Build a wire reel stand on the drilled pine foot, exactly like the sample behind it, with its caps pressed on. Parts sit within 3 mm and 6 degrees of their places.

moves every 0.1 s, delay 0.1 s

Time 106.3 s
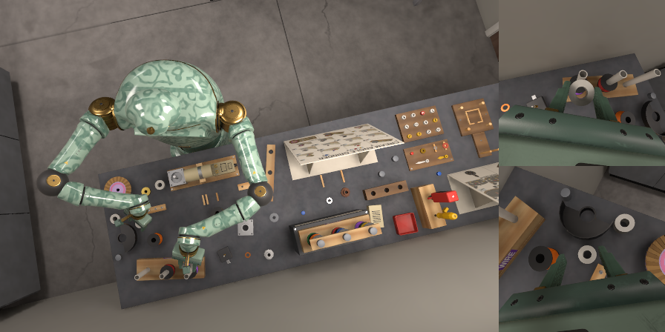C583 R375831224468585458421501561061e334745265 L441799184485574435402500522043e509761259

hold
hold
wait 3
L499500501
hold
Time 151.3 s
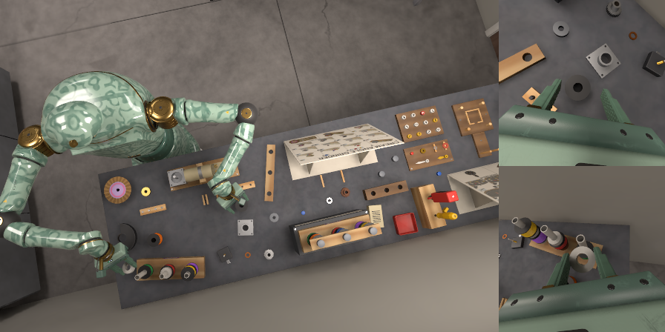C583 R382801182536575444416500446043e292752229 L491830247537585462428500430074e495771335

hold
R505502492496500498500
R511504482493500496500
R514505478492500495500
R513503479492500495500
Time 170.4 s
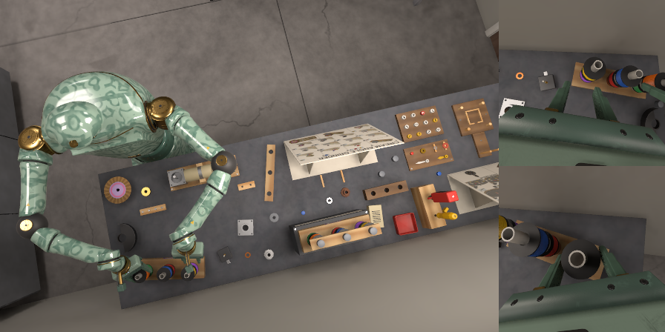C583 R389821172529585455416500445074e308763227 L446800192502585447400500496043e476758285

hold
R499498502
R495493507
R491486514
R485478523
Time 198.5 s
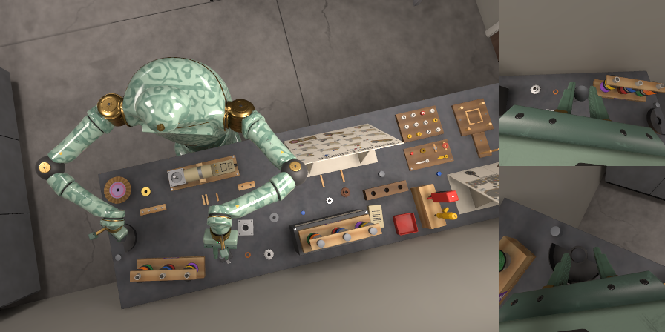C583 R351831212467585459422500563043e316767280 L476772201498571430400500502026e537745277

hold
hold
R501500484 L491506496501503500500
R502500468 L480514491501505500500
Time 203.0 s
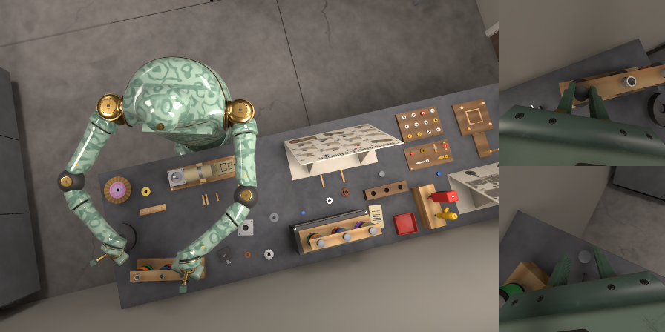C583 R350839185467585459422500562043e332775268 L439806174480584449407500536026e497765256

R499517499 L500511499
R500510499500499500460 L501511499
R500503499500499500460 L501511501
R500501499500500500460 L501511502
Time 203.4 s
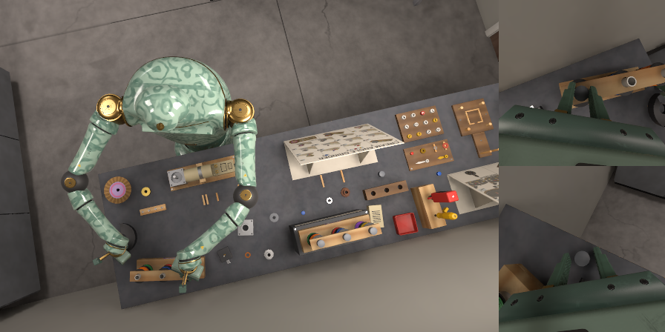C583 R350846185467585458421500562029e333779268 L439806174481584449407500536026e496765256

R500500499500500500490 L499511501
R500500500500500500490 L498510501
R500500500500500500490 L499504501
L500498500
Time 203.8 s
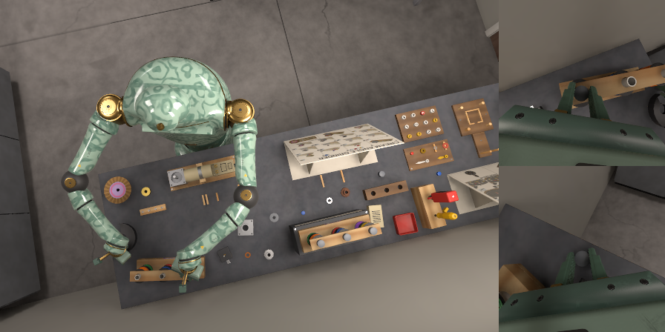C583 R350846185467585458421500562026e333779268 L439806174481584449406500535026e497765256

L500496500
hold
hold
R500491501e499492500 L500497501
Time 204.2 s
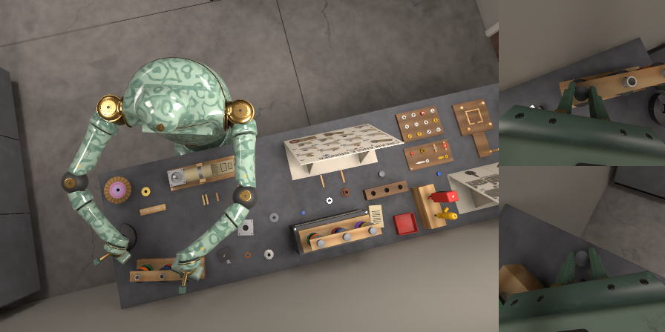C583 R350846185467585458421500562026e333779268 L439806174481585450407500536026e496765256

R499481501500501499500 L500499501500499500517
R500473501
R502470501500499500500 L500499502500500500500
R510463499499494501500 L502493506
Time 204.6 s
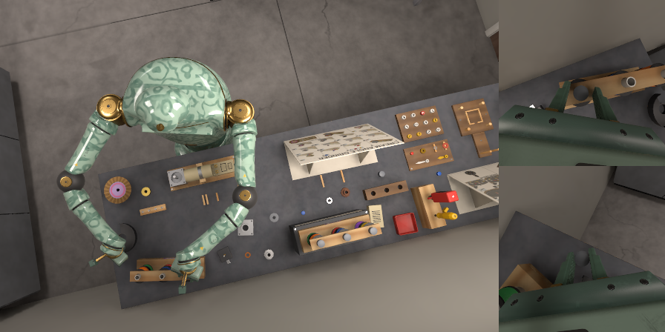C583 R350837185467585458422500562026e331775268 L439806174482585450406500535043e496765256

R519458498498489501500 L505484512
R525459499497486501500 L509473521e522481505
R528464498497484501500 L511467527e527476508
R529467498497483501500 L512473527499500500500
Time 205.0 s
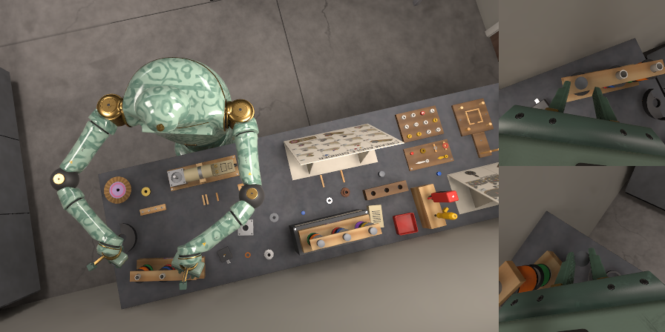C583 R358820184474583450412501548026e330768269 L441797180481584449406500535043e502760257

R530468497497482501500 L511482524498500501500
R530469497496482501500e502488500 L513483526497500502500
R531472498496483501500e503489500 L515480531495500502500
R530477499496483501500e504492499 L516478535495500502500
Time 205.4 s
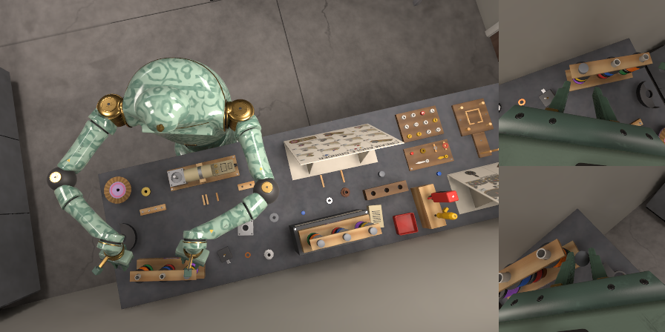C583 R372807183488580441403501523026e330763269 L446788192480581445406500535043e514754262

R529484499497483501500e504498498 L515479534496500502500
R525490498497485501500e503502498 L513482529496500502500
R519496498498489500500e503502498 L510487522497500501500
R513497499498493500500 L506492512
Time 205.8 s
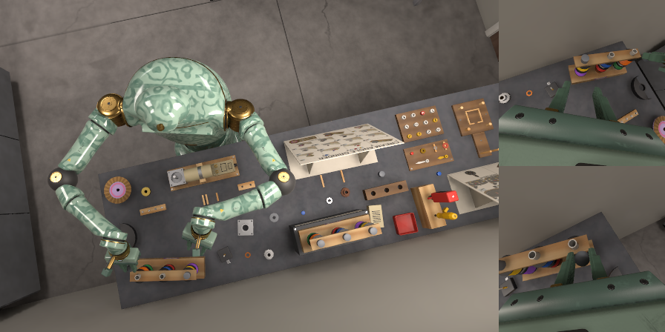C583 R384800182501577437400500499026e332761269 L452779205477576439406500535043e527749269

R506498501499496500500
R502500501
R501500500
hold
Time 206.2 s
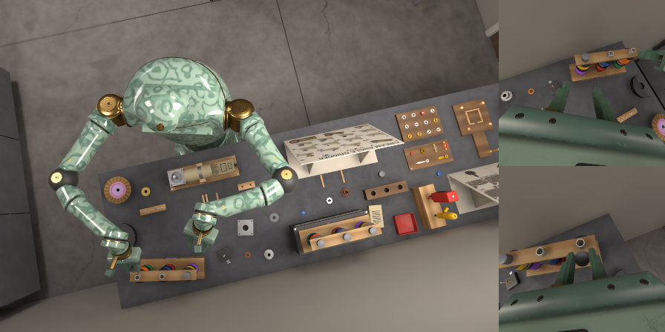C583 R386800182504577436400500494026e333761268 L453778207477576439406500535043e530748271

hold
hold
hold
R500502492497500500500
R501504484495499500500
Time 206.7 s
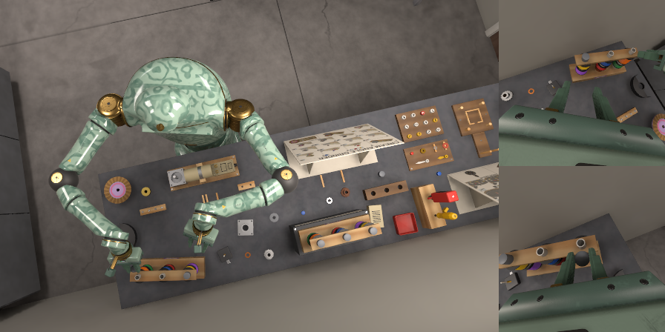C583 R386800182504577436400500494026e333761268 L453778207477576439406500535043e530748271

R503505481494499500500
R503505482494500500500
R501504488
R501504496498500499500
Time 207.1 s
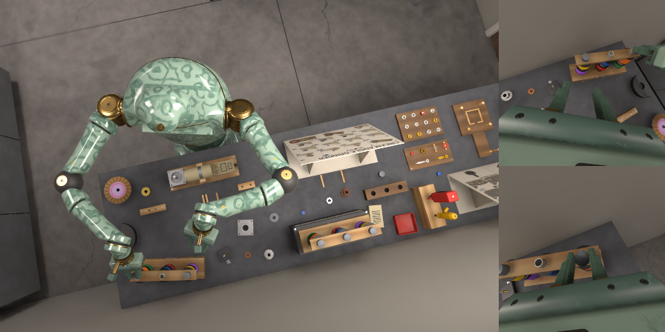C583 R387803174504572430400500493026e336765266 L453778207477576439406500535043e530748271

R500503499
R500501498500500500500
R501501498504500500500
R501503499508500501500
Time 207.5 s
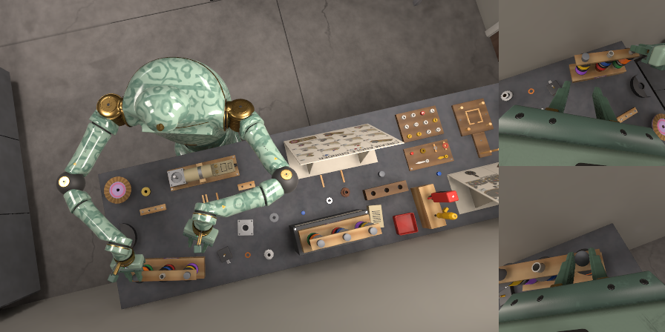C583 R387804172505571429400500493026e337766266 L453778207477576439406500535043e530748271

R500503500509500501500
R500504500510500501500
R500507500510500500500
R499509499509500500500
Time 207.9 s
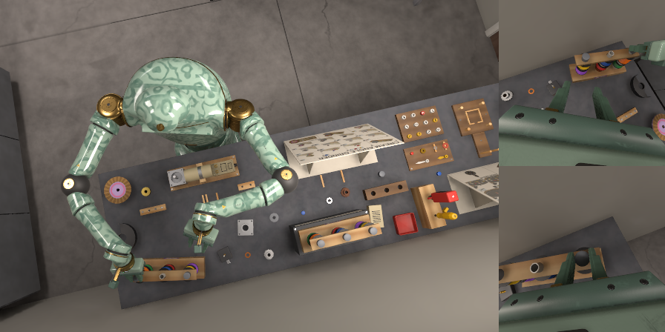C583 R387806172504580440400500493026e343765263 L453778207477576439406500535043e530748271

R499506500
R500502501502500501500
hold
R500501500
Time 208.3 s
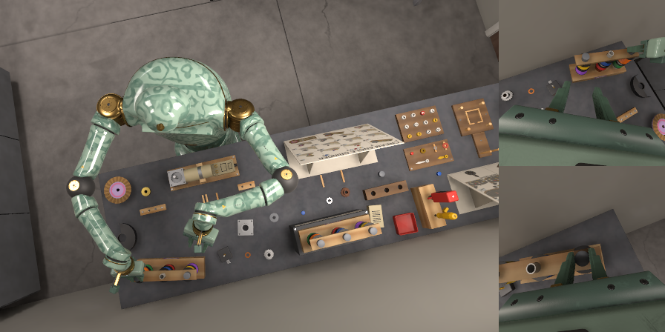C583 R387808172503584447400500493026e347765262 L453778207477576439406500535043e530748271

hold
R500502500
R500505500
R500508500
R500510499
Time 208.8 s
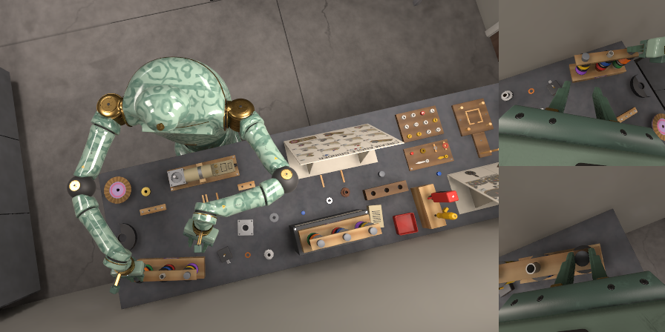C583 R387808172503584446400499493026e347765262 L453778207477576439406500535043e530748271

R500512498
R501512498
R501513500
hold
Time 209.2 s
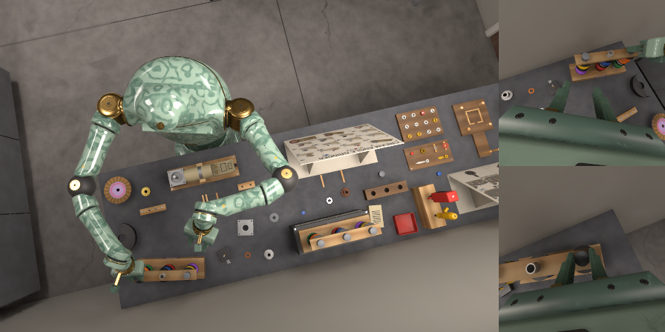C583 R387808172503584446400499494026e347766262 L453778208477576439406500535043e530748271

R500513501
R499513500 L500500499
R498511499
R499505498
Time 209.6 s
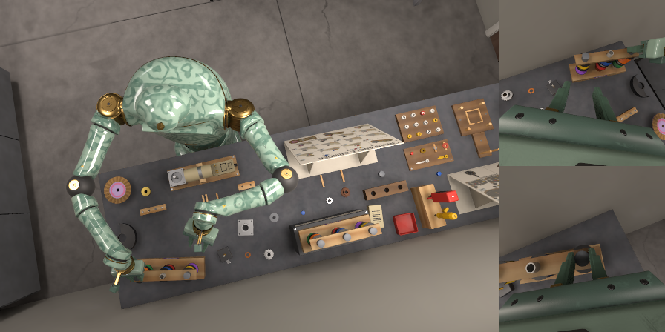C583 R387808172503584446400500493026e346766262 L453778208477576439406500535043e530748271

R500499498
R501498499
R500498499
hold
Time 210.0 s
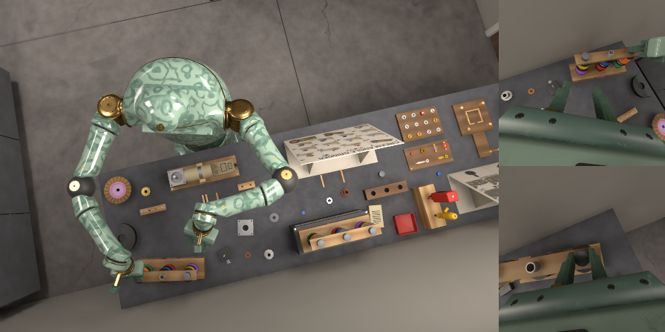C583 R387808172503585447400500493026e347765262 L453778207477576439406500535043e530748271

hold
hold
R501496500
R501494500
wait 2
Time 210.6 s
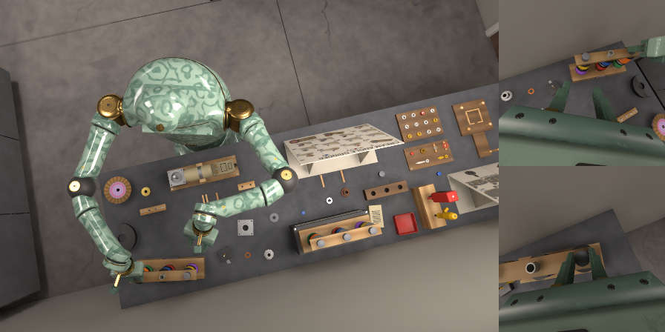C583 R387808171503585447400499493026e347765262 L453778207477576439406500535043e530748271

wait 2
R500495502
hold
R500496502
R500499502
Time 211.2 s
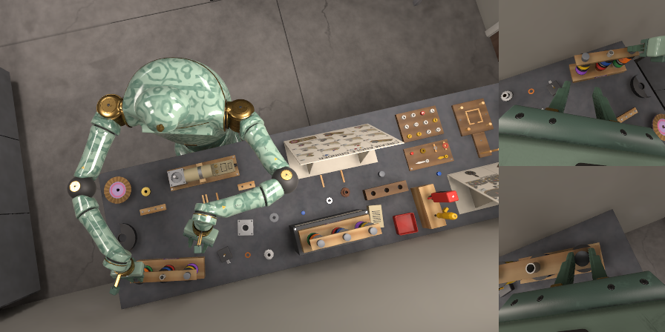C583 R387808171503585447400499493026e348765262 L453778207477576439406500535043e530748271

R500502502499500499517
hold
hold
hold
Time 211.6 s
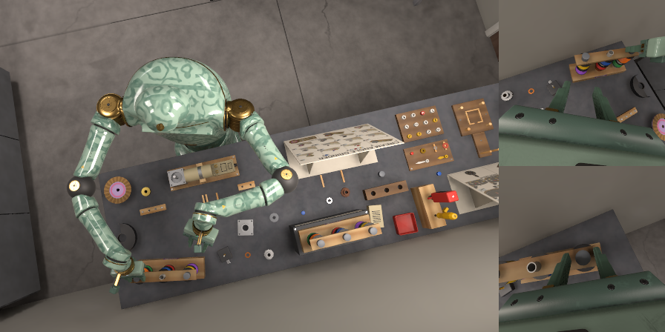C583 R387808172503584446400500493043e347766262 L453778207477576439406500535043e530748271

R499501501
R499493507
R499483514
R499473522e483482508
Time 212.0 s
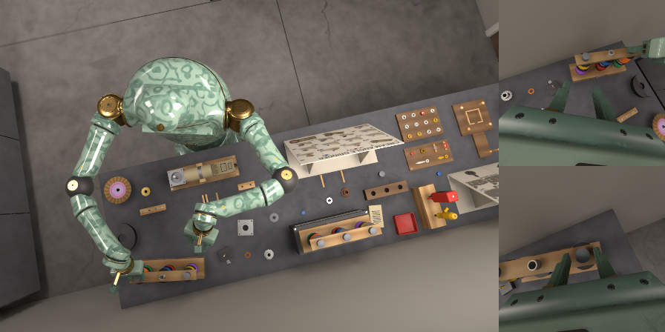C583 R387806173503584446400500493043e346765262 L453778207477576439406500535043e530748271

R498468529501500500540e480478511
R496475531500501500540e478482513
R494485531499501500540
R492489537499502500527
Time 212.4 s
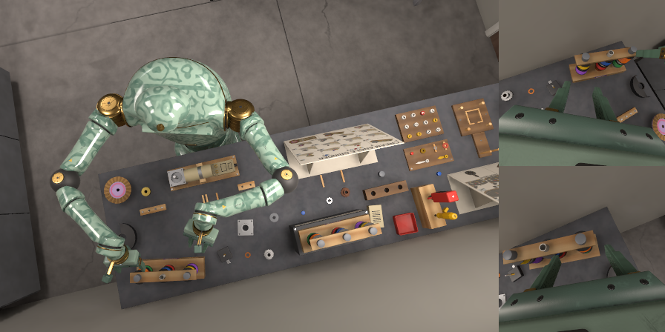C583 R386795185503584445400500494096e337757267 L453778207477576439406500535043e530748271

R490488543498503500500
R489487546498503500500
R489487548498503500500
R490488547498503501500
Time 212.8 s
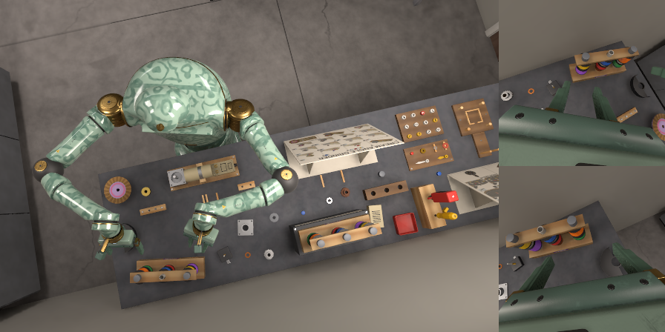C583 R381789203501581442400500498110e324753276 L453778207477576439406500535043e530748271

R490488545498502501500
R491490539499502500500
R492492531499502500500
R496496517
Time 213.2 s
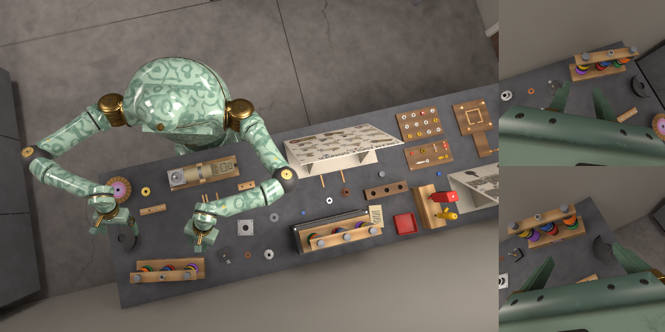C583 R377784221499579438400501502110e314749286 L453778207477576439406500535043e530748271

hold
hold
R500500501
hold
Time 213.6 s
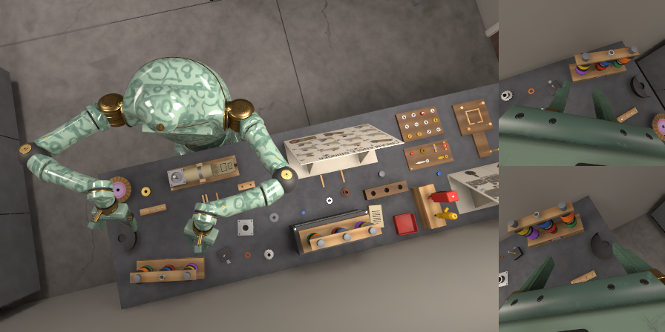C583 R376783223499579438400500502110e312749288 L453778207477576439406500535043e530748271

B499502500
B497508500
B495517500
B492526500
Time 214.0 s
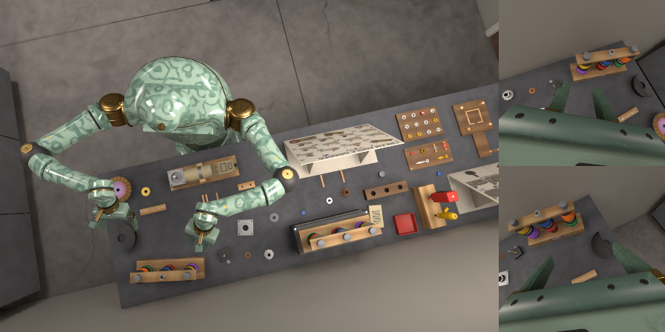C583 R378784224499579439400500502110e314749289 L455778208477576439406500535043e531748271

B490534500
B488540500
B486545500
B485548501
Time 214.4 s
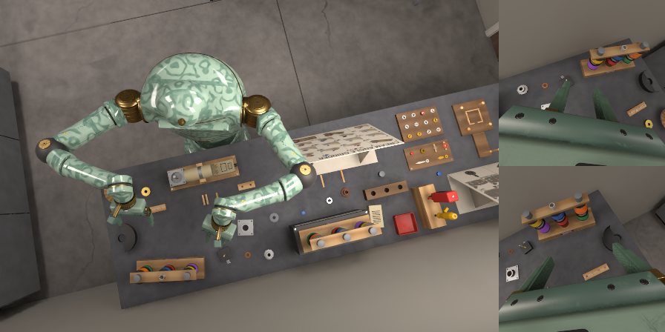C583 R394784229499579439400500502110e328749293 L471778212477576439406500535043e545748275

B485550501
B485549501
B485547500
B487544500
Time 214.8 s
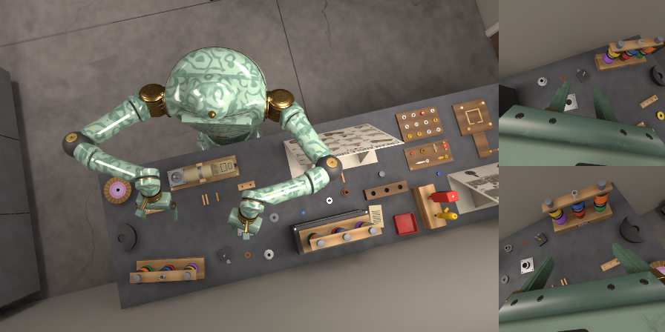C583 R417783235499579439400500502110e350749298 L493778219477576439406500535043e567748281

B489538500
B490530501
B493522501
B496514500
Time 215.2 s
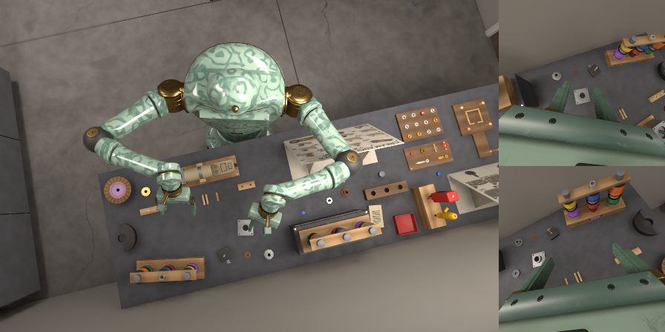C583 R432783239499579439400500502110e367749303 L509778223477576439406500535043e584748286

B498507500
B498507500
B496514500
B493522500
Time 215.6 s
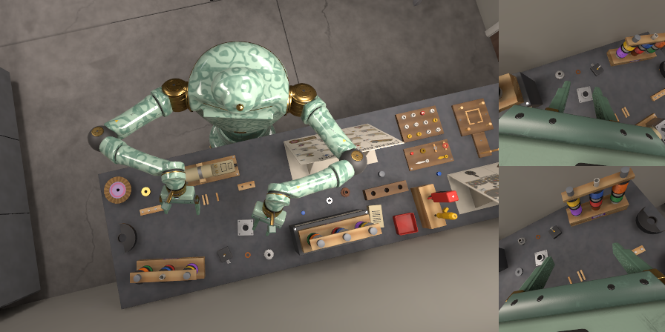C583 R436784240499579439400500502110e371749304 L512778224478576439406500535043e589748288

B490530501
B489538501
B487543500
B486547500
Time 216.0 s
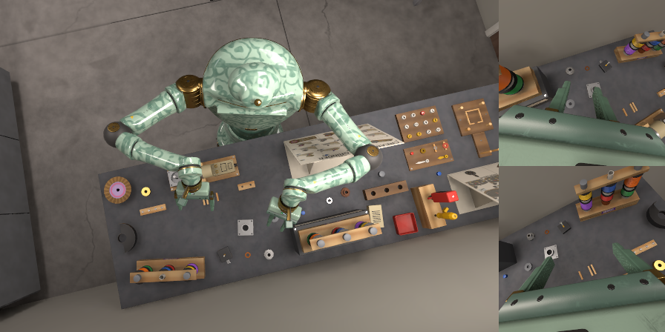C583 R451783244499579439400500502110e384749308 L528778228478576439406500534043e602748291

B485550501
B485550501
B485548501
B486545501
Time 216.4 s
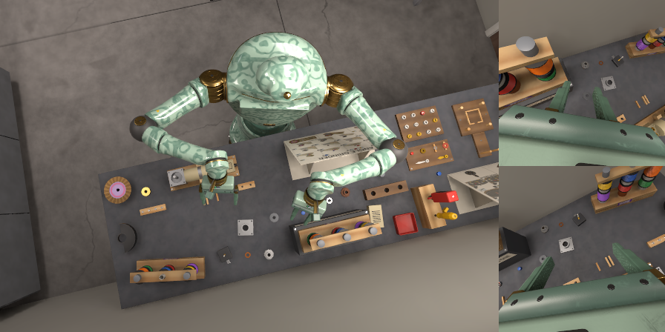C583 R473783250499579439400500501110e406749314 L550778234478576439406500534043e623748298

B488540501
B490534501
B492526500
B494518500
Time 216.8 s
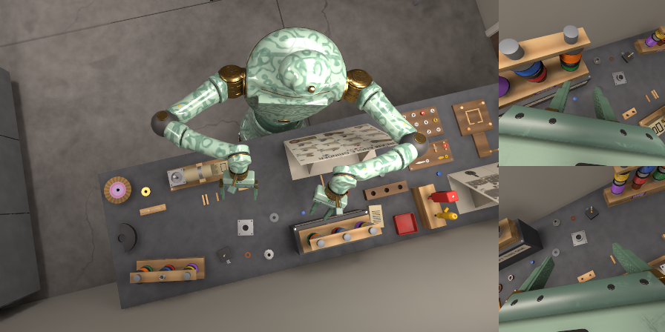C583 R490783255499579439400500501110e424749318 L567778239478576439406500534043e641748303

B497509500
B498505500
B497510500
B495518500
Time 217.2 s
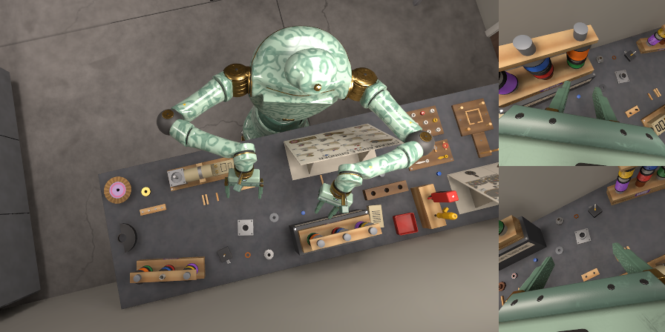C583 R494784256500579439400500501110e429749320 L571778240478576439406500534043e647748305

B492527500
B490534500
B488540500
B487545500
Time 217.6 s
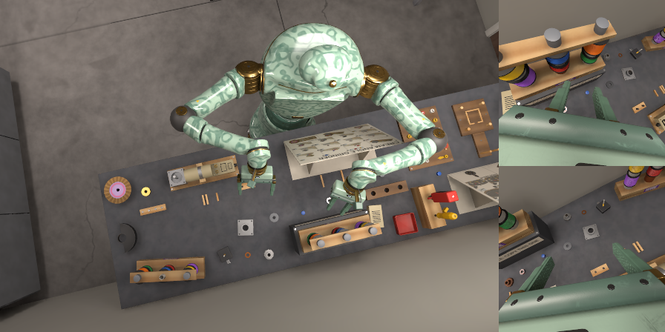C583 R507783260500579439400500501110e440749323 L584778244478576439406500534043e658748308

B486548500
B485550501
B485550501
B486548500
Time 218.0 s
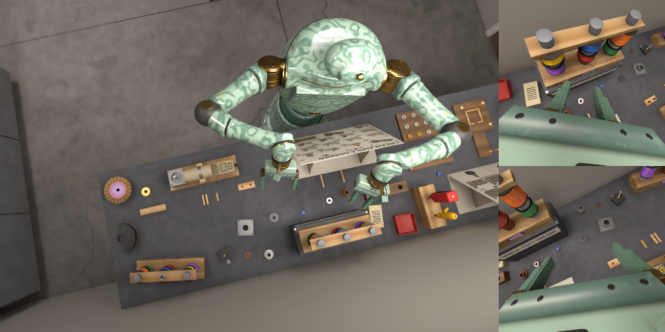C583 R529783266500579439400500501110e461749329 L606778250478576439406500534043e679748314

B488544500
B489539500
B490532500
B493524500
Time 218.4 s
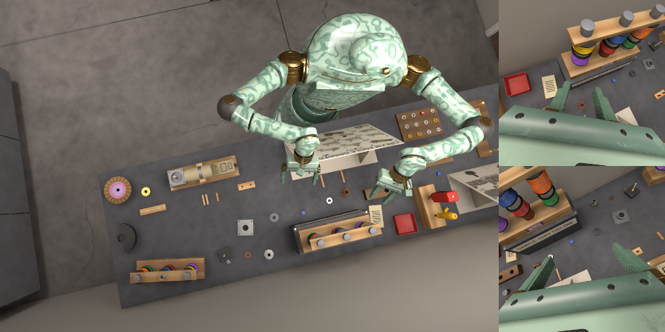C583 R548783271499579439400500501110e481749334 L624778255478576439406500534043e698748319

B496516500
B498508500
hold
hold
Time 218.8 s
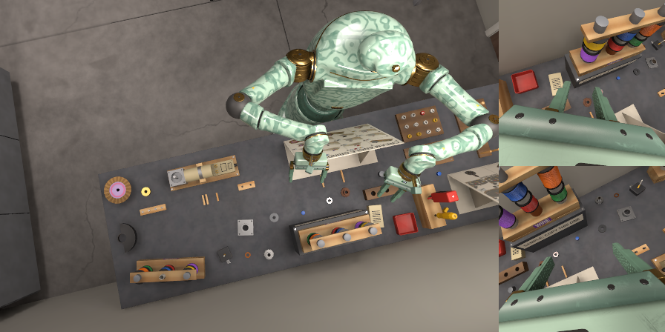C583 R553783272499579439400500501110e488749336 L630778257478576439406500534043e706748321

hold
hold
R500496500499500500500 L509503509501503500500
R500492500498500500500 L517507520502506499500
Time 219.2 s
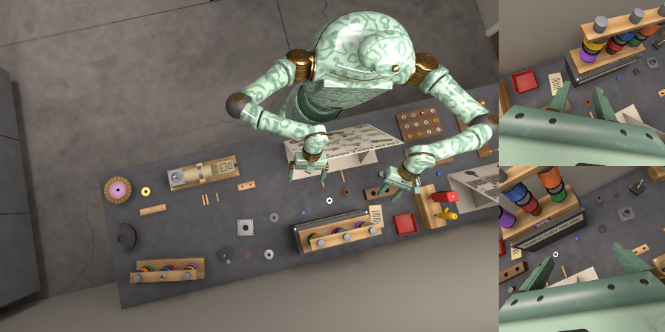C583 R553783272500579439400500501110e488749336 L630778257478576439406500534043e706748321

L525510529503509498500
L530512533503510498500
L532513535504511498500
L532514536504512498500
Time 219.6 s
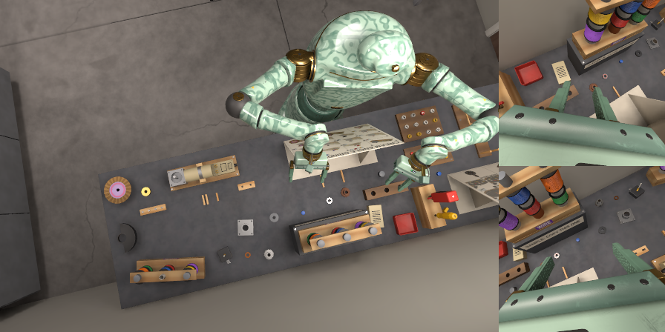C583 R553781272500578437400500501110e488748336 L641783270472579445411501547043e718752329

R500499501 L531517536504511498500
L529523533504510498500
L521533524504508498500
L512542514503505499500
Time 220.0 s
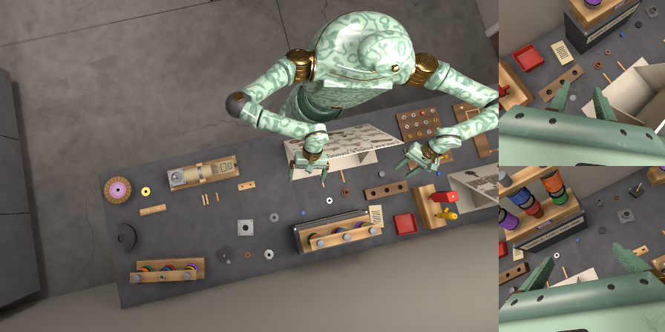C583 R553781272500578437400500501110e488748336 L654792284466582454420501560043e732760344

R499500500 L505547506502502499500
L502548503502500499500e503514503
L500549502
L500547501501500499500
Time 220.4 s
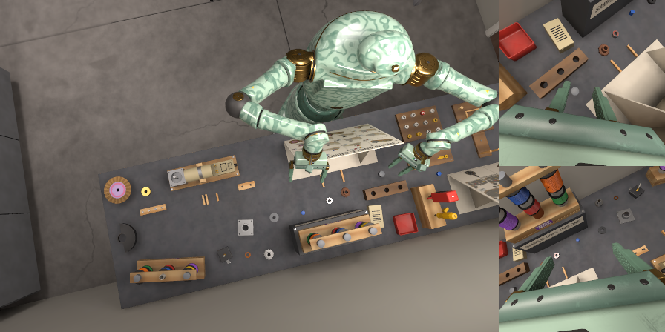C583 R553781272500578437400500501110e488748336 L656813287466584457421500562043e735768348

L500540501
L500530501
L500517501
L500507501
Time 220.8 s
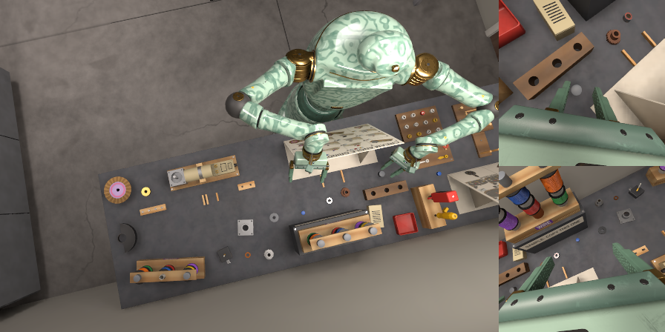C583 R553781272500578437400500501110e488748336 L656829287467585458422500562043e735774348

hold
L500500500
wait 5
R501500500
hold
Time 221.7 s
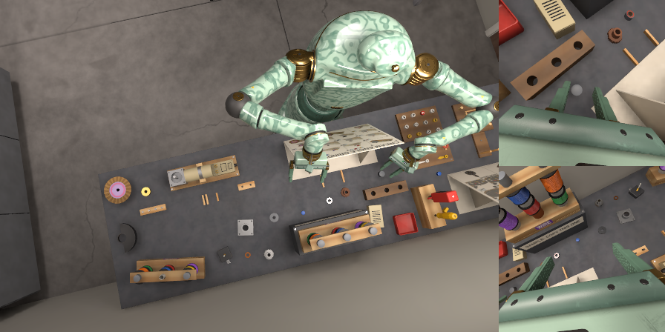C583 R553781272500578437400500501110e488748336 L656830287467585458422500562043e735775348

hold
hold
L500514497
L500528494501500500500
